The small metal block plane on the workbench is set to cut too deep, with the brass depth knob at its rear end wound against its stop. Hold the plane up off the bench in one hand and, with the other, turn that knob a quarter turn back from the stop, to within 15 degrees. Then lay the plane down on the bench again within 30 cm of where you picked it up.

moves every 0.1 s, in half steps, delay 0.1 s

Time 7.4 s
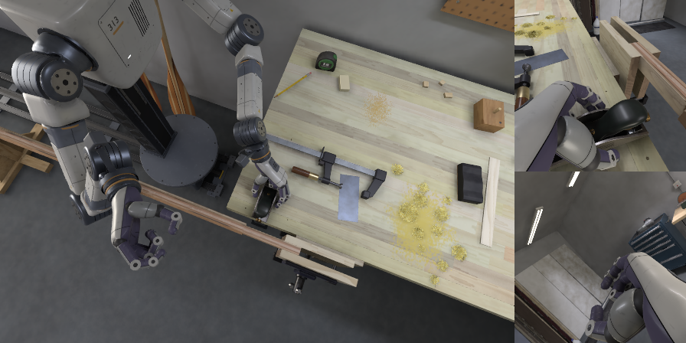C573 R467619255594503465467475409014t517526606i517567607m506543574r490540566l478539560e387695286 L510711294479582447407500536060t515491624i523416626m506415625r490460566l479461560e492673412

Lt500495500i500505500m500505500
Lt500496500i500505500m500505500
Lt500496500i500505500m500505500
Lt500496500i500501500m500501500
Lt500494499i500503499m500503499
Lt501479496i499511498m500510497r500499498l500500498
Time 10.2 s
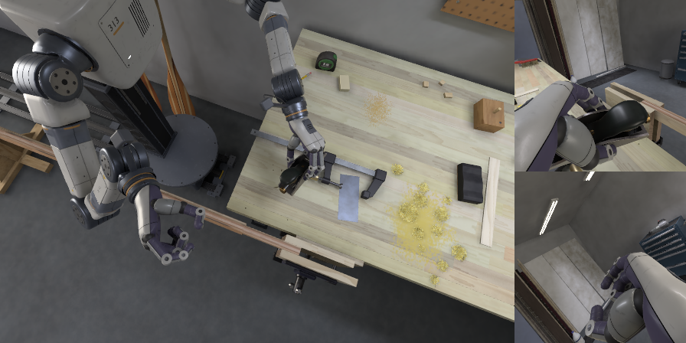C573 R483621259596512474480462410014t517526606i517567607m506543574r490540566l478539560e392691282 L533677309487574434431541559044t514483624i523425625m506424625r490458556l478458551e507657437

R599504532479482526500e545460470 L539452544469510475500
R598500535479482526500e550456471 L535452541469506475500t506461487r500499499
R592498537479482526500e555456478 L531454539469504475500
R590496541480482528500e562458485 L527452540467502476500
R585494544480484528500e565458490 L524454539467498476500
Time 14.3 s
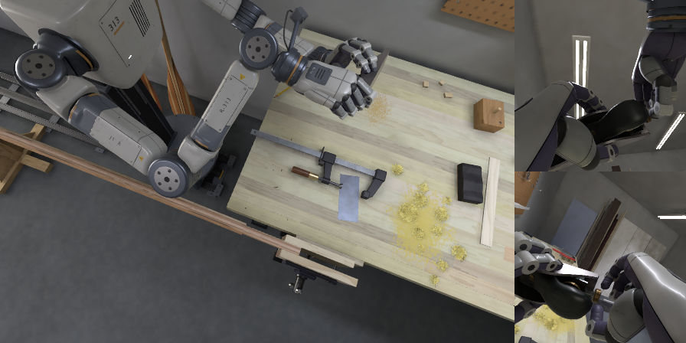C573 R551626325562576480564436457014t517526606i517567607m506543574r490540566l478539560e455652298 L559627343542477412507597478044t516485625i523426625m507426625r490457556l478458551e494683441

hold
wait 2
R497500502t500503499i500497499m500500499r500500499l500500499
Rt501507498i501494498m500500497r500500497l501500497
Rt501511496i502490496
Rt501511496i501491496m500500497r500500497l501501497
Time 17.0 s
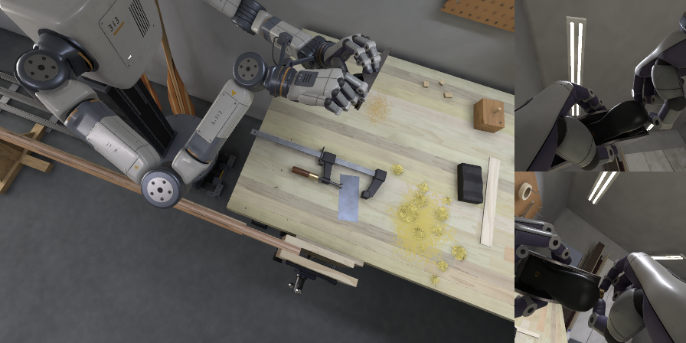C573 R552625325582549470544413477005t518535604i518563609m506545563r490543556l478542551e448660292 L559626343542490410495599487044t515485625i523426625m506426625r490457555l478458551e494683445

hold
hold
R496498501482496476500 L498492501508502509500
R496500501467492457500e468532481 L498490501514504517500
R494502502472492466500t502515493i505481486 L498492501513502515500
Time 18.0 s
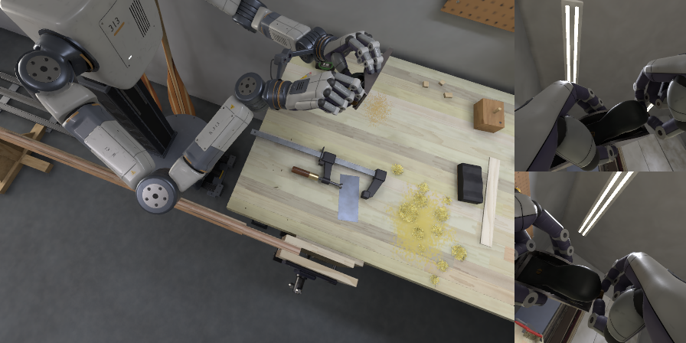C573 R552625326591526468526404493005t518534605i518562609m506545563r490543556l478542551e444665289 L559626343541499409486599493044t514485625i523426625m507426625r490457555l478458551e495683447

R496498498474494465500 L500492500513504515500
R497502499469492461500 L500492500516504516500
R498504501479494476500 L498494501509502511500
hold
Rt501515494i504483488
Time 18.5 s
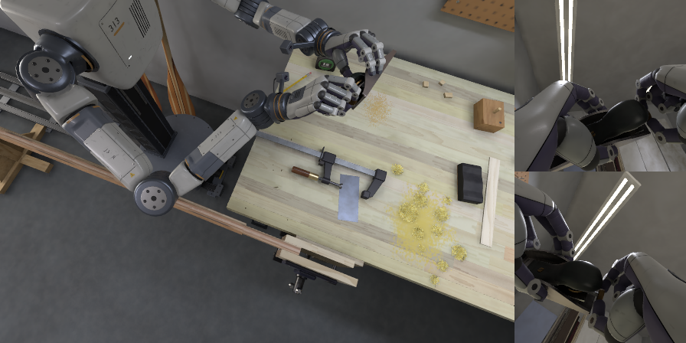C573 R552624325595503469506401509005t517534606i518561607m506545563r490543556l478542551e440670289 L559626343539510408477597501044t515485625i524426625m506426625r490457555l478458551e496681449

Rt501512495i503486491
Rt501507497i502491494m500500499r500501499
Rt500503499i501497498r500500499
Rt500499500i500501500m500500501r500499500
Rt500497500i500503500m500500501r500500501
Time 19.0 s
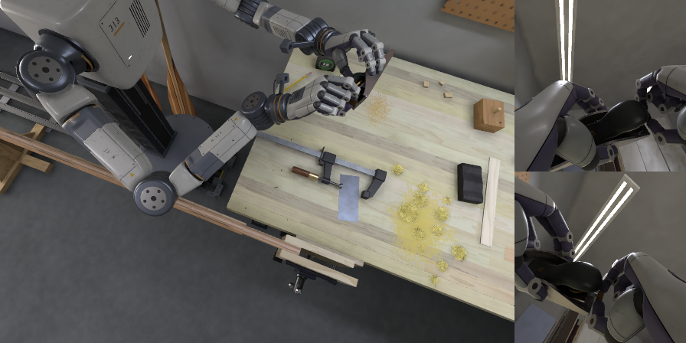C573 R552624325595502469506401509006t517533606i518561607m506545562r490543555l478542551e440670289 L559626343539510408477597501044t515485625i524426626m506426625r490457555l478458551e496681449

Rt500495500i499505500
hold
Rm500499503r500499502l501498502
Rt500499500m500500506r500497504l500499503
Rt500499500m500500506r500498506l501497504
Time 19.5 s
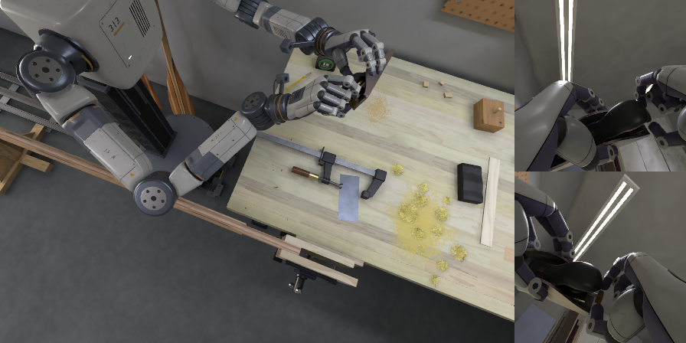C573 R552624325595502469505401510013t517528606i517566607m506544565r490542557l478541552e440670289 L559626343539510408477597501044t515485625i524426626m506426625r490457555l478458551e496681449

Rm500500506r500499504l501499505
Rm500499505l500500503
Rm500499504r500500502l500500503
Rm500500502r500500502
Rm500500501r500500502
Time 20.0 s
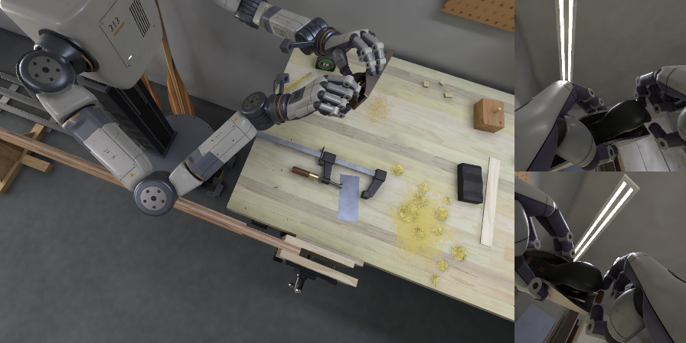C573 R552624325595502469505401509013t517527606i517567607m506544573r490540564l478539558e440670289 L559626343539510408477597501044t515485625i524426626m506426625r490457555l478458551e496681449

R497496499506502506500t500499500i500501500m500500501r500500502l501500502 L498496501498500497500
R497496499513504515500r500500502e507488500 L497498502494498492500
R496494501520506523500 L497500502491498489500
R496496501521508524500 L496500501491498489500
R496498501521508524500 L497498499491498489500
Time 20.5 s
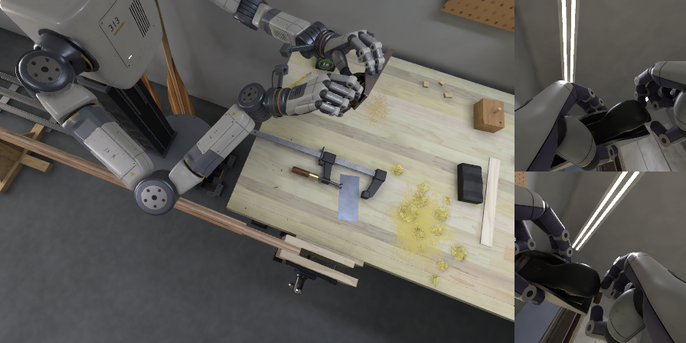C573 R552624325593518467518402497015t517526606i517568608m506544574r490540566l479539560e442668290 L559626343540503408483598496044t515485625i524426626m506426625r490457555l478458551e495682448

R497496499520508525500 L497498499491498489500
R497496499520506525500 L498500501491498489500
R498496501521506524500e521476510 L497500499491498489500
R498498501521506524500 L498500501491498489500
R498496501521508524500 L497500499489498488500
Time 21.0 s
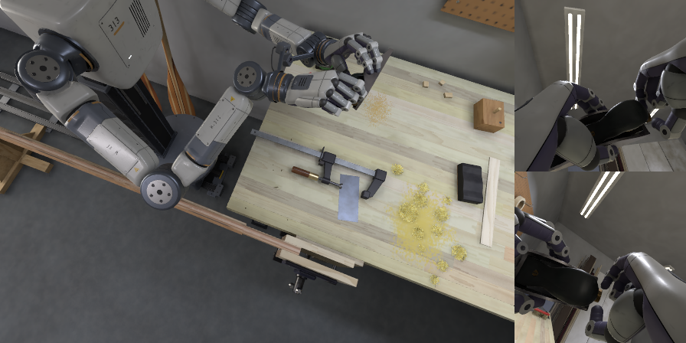C573 R551625325583546468540411477015t517526606i517568608m506544574r490540566l479539560e447663292 L559626343542491409493599487044t515485625i524426626m506426625r490457555l478458551e494683445

R500498500521508527500 L497500499489498488500
R501496502520508525500 L497502499491498489500
R501496502518506524500 L498500501491498489500
R501498504520506525500 L497500499491498489500
R499498503517506522500 L497498499493498490500
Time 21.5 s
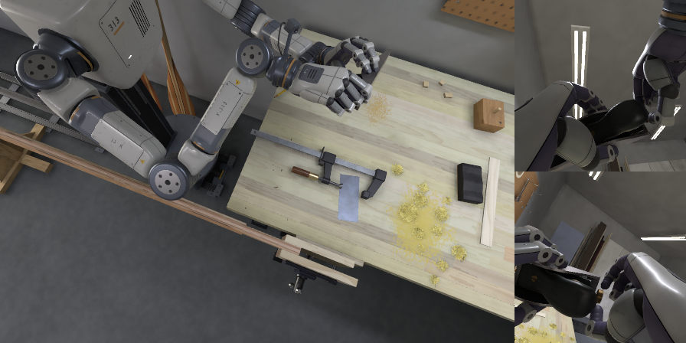C573 R551626326568568473556428460015t517526606i517568608m506544574r490540566l479539560e454658298 L559627343542479412503598478044t516485625i524426626m506426625r490457555l478458551e494684442

hold
hold
hold
R499496498
Rt500505500i500495500
hold
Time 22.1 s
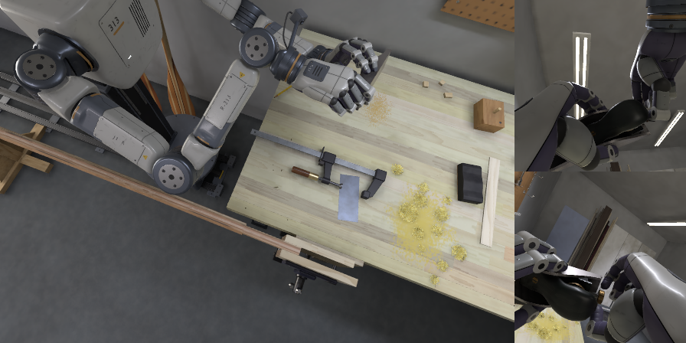C573 R551625325566571474558430457012t517528607i517565608m506544574r490540566l479539560e456656300 L559627343542478412504597478044t516485625i524426626m506426625r490457555l478458551e494684441

hold
Ri500495500
Rt500502500
Rt500497500i500497500
Rt501505497i501494497m500500499r500500499l500500499
Rt502514493i503487492m500500497r500500497l500500497
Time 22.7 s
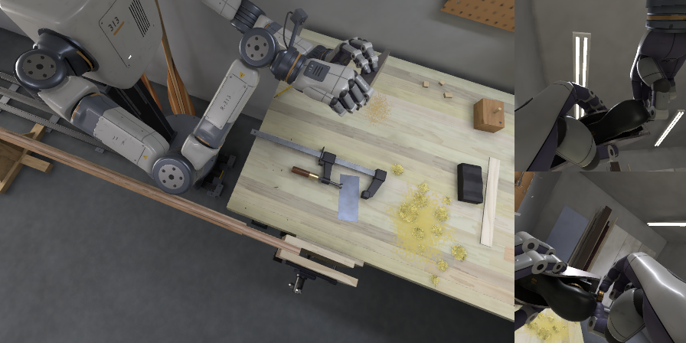C573 R551625325566571474558430457008t517529607i518561608m506544574r490540566l479539560e456656300 L559627343542479412504598478044t516485625i524426626m506426625r490457555l478458551e494684441

Rt503520489i504483488
Rt502518490i503484489m500500497r500500497l501500497
Rt502520490i503481489m500500497r500500497l501501498
Rm500500497l501501498
Ri503481488m500500497r500500497l500500498
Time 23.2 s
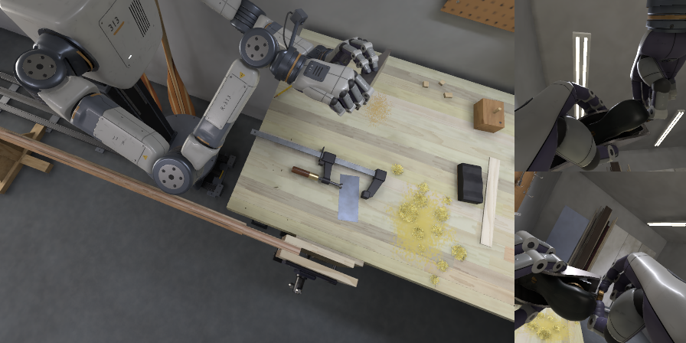C573 R551625325566571474558430458004t518533606i519560608m506544569r490540561l479540556e456656300 L559627343542478412504597478044t516485625i524426626m506426625r490457555l478458551e494684441

Rm500500497l500500498
R498498501491498487500t502519488m500500497r500501497l500500498e488508486 L498494501503500505500
R497498502474494465500 L498492501510502515500
R494500502469492461500m500500497r500501498l500501498 L498492501513504515500
R494500502480494475500t502518490i504480486m500501498r500501498
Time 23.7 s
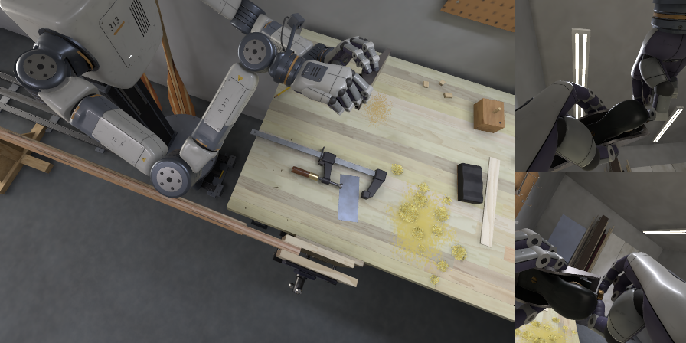C573 R552625325578555468546417470004t518534605i518561610m506544565r490541557l479540552e451660296 L559627343542486410497599483044t515485625i524426626m506426625r490457555l478458551e494684444

R497498502 L498496501502502503500
Rt502517491i505478483m500501499r499501499l500501499 L498498501
L498498501501500502500
hold
R497498499498500497500
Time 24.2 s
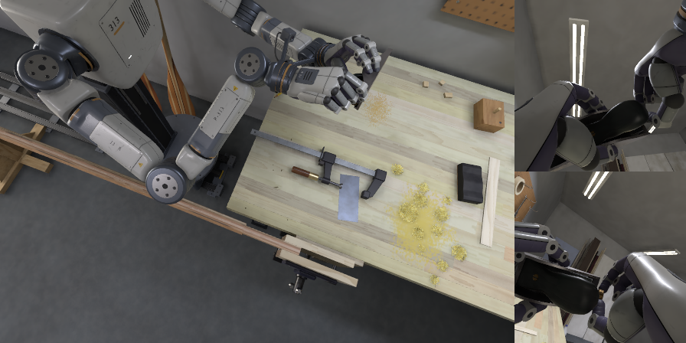C573 R552625326580551468544414472005t518534605i518561610m506545563r490542556l478542551e450661295 L559627343542487410496599484044t515485625i524426626m506426625r490457555l478458551e494684444

R497498499489498488500 L497494499506502506500
R496498501483496478500 L498494501508502509500
R497498502485496481500t501517492r500501500 L498494501507502507500
R497498502
hold
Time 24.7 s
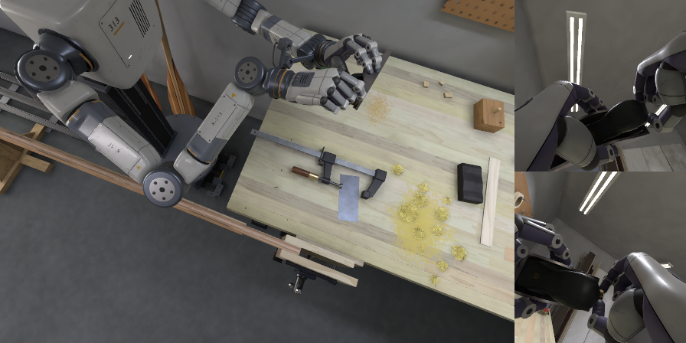C573 R551624325585540466535408481005t518533605i518561610m506545563r490543556l478542551e448664293 L559626343541492409492599487044t515485625i524426626m506426625r490457555l478458551e494683445

L498498501501500502500
hold
hold
R497498499490496485500e488504489 L498494501506502506500
R497500499482494476500 L498494501509502511500
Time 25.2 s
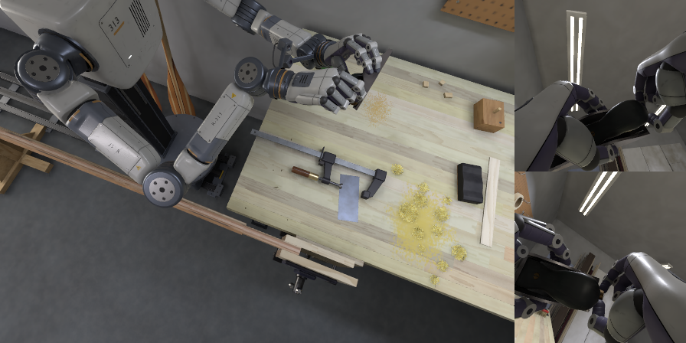C573 R552624326586537466533407482005t518533605i518561610m506545563r490543556l478542551e447664293 L559626343541493409490599488044t515485625i524426626m506426625r490457555l478458551e494683446

R496500501484496480500 L498494501508502509500
R496498501t502517493i506478482
hold
hold
R497498499497498495500 L498496501502500503500
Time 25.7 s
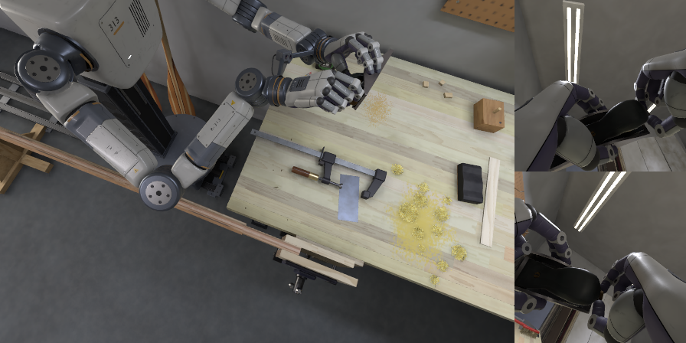C573 R551624326590527465525404489005t518533605i518561609m506545563r490543556l478542551e445666291 L559626343540498409487599491044t515485625i524426626m506426625r490457555l478458551e495683447

R496500498488496486500 L498494501506500506500
R496500498480496477500 L498494501509502511500
R497500499483496482500
hold
hold
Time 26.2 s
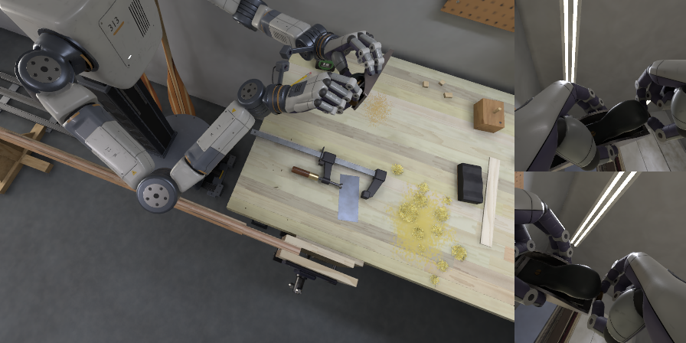C573 R551624325593514466515401500006t518533606i518561610m506545563r490543556l478542551e442668290 L559626343540503408482598496044t515485625i524426626m506426625r490457555l478458551e495682448

hold
R497498499
R497498499493498490500 L498494501505502504500i498517496m500514496
R497498499485496478500e491506494 L498494501508502509500
R497500499483496478500t501517493i506478481 L498494501508502509500
R497500499488498486500
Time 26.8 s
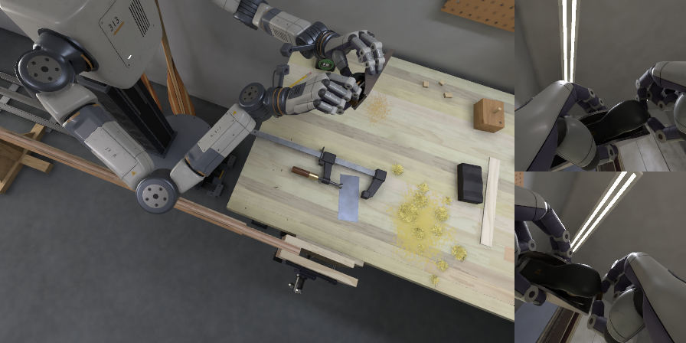C573 R552624325594505466507400506006t518533606i518561610m506545563r490543556l478542551e441669289 L559626343539507408479598499044t515485625i524426626m507426625r490457555l478458551e496681448

hold
L499496503501500502500
hold
R498498501498498497500 L498496501502500503500
R499498498492498488500 L498496501506502506500
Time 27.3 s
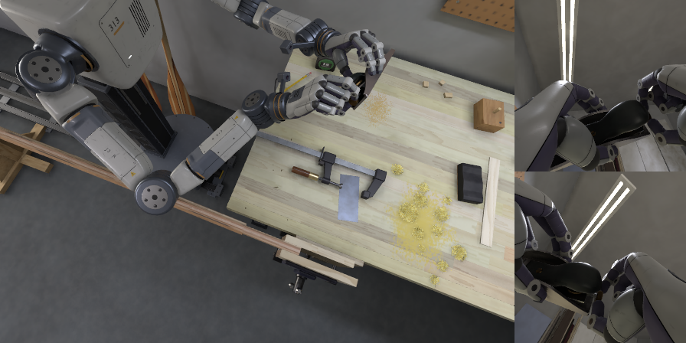C573 R552624325594500467503400509006t518533606i518561609m506545563r490543556l478542551e441669289 L559626343539509408477597500044t515485625i524426626m507426625r490457555l478458551e496681448

R497500499484496480500 L497494502508502509500
R497500499486496483500 Lt505459487
hold
hold
Rt500517494i506478480
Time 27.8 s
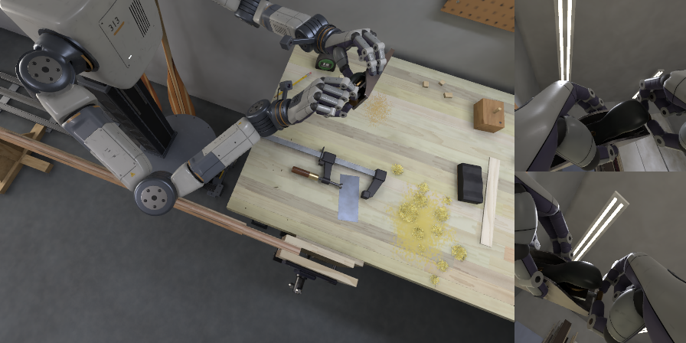C573 R552624325595489469494401516006t518533606i518561609m506545563r490543556l478542551e440670289 L559626343537513408474596503044t515485625i524426626m507426625r490457555l478458551e497680449

hold
Rt500509497i503487491
Rt501501499i500502502
Rt501498499i499504502
Rt500496501i498505501
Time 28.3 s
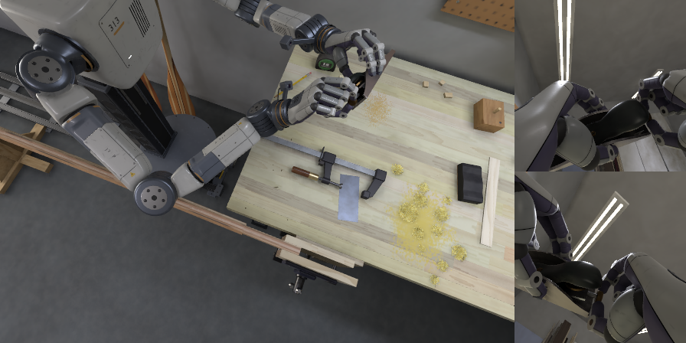C573 R552623325595489469494401516007t518532606i518561609m506545563r490543556l478542551e440670289 L559626343537514408474596503044t516485625i524426626m507426625r490457555l478458551e497680450

Rt499493501i498508499m500499503r500499502l500499501
Rt499495500i500506498m500499507r500500504l500500503
Rt499499499i500502498m500498507r500499504l500499503
Ri500499499m500500506r500498507l501498506
Rm500500505
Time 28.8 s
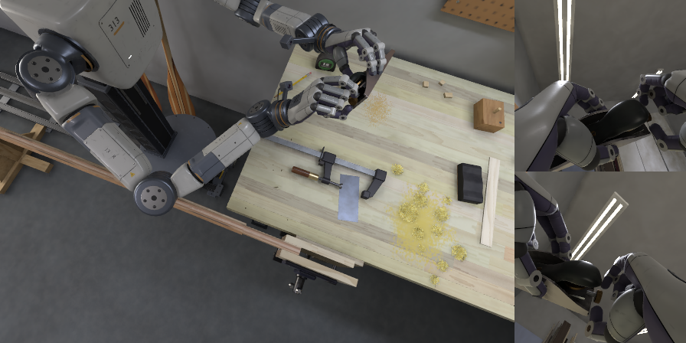C573 R552623325595489469494402516015t517526606i517568608m506543570r490542560l478541554e440670289 L559626343537514408473596504044t516485625i524426626m507426625r490457555l478458551e497680450

Rr500499504l500500503
Rr500500502l500500502
Rm500500501
hold
R496498501
R488496489
